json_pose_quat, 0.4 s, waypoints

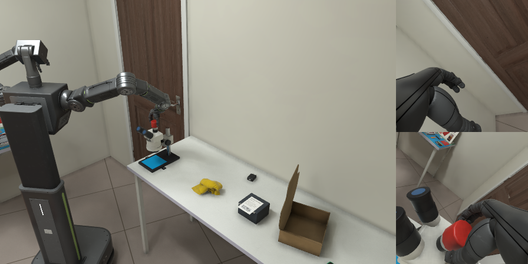R 301 -550 287, 0 1 -100, 68 73 1, 52, tips 12 7 105, 20 71 105, 5 71 105, -8 34 55, -18 32 50. L 502 231 551, 33 -7 -94, -93 16 -34, 64, tips 12 -1 105, 20 -78 105, 5 -78 106, -8 -33 55, -18 -33 49. Base. Camera -1392 -1048 1156, 87 12 -47, 13 -99 0
{"right": {"position": [0.301, -0.550, 0.287], "rotation": [0.004, -0.365, -0.931, -0.006], "gripper": 0.052, "thumb": [0.012, 0.007, 0.105], "index": [0.020, 0.071, 0.105], "middle": [0.005, 0.071, 0.105], "ring": [-0.008, 0.034, 0.055], "little": [-0.018, 0.032, 0.050]}, "left": {"position": [0.502, 0.231, 0.551], "rotation": [0.108, -0.634, 0.754, -0.135], "gripper": 0.064, "thumb": [0.012, -0.001, 0.105], "index": [0.020, -0.078, 0.105], "middle": [0.005, -0.078, 0.106], "ring": [-0.008, -0.033, 0.055], "little": [-0.018, -0.033, 0.049]}, "base": [0.000, 0.000, 0.000]}

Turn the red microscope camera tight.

{"right": {"position": [0.302, -0.549, 0.288], "rotation": [0.005, -0.392, -0.920, -0.006], "gripper": 0.041, "thumb": [0.012, 0.012, 0.105], "index": [0.020, 0.066, 0.105], "middle": [0.005, 0.066, 0.105], "ring": [-0.008, 0.033, 0.055]}, "left": {"position": [0.503, 0.232, 0.551], "index": [0.020, -0.077, 0.105], "little": [-0.017, -0.033, 0.049]}}
